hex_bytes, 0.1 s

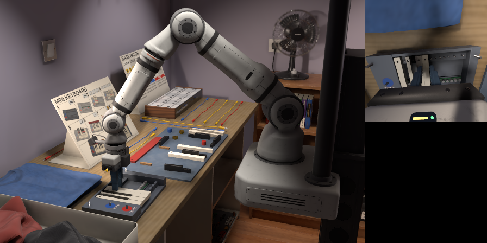R -215 668 1332, 0 100 0, 32 0 95, 19. Base. Camera 718, 0 32 95, 100 0 0

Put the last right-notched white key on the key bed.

7F68087A7800800800D41800800800
